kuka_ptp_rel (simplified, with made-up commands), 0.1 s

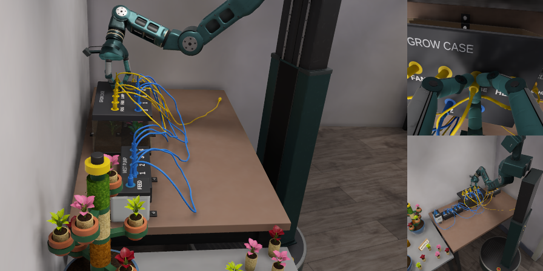R joints 36 39 71 48 -102 116, 534 -203 950, 0 17 -99, -71 -70 -12, 7, tips 0 -11 150, 9 5 150, -12 7 151. Torso joints 722. Base. Camera 1002 1231 1529, -45 -77 -45, -88 47 8

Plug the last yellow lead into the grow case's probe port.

PTP_REL {A1 -0.08, A2 -0.23, A3 -0.33, A4 -0.11, A5 0.42, A6 -0.36}
GRIP(29.5)
SET_thumb({thumb_x 0.0, thumb_y 1.2, thumb_z -1.2})
SET_index({index_x -1.1, index_y -0.1, index_z -2.2})
SET_middle({middle_x 2.0, middle_y -1.0, middle_z -2.0})
